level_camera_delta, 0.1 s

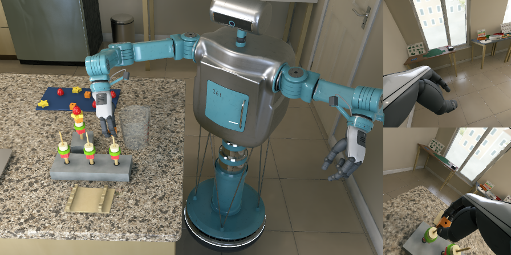R -240 791 977, 15 99 0, 3 0 -100, 20, tips 15 27 124, 21 63 125, 4 62 125. L 398 700 712, -49 87 -6, -12 0 99, 14, tips 15 -27 124, 15 -67 125, 7 -44 74. Base. Camera 991, 2 62 79, 100 -4 0

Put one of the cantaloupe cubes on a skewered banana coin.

R500510500500500500485t500506499i500496499m500498499 L500500500500500500501t500500500i500501500m500500500 B500500500
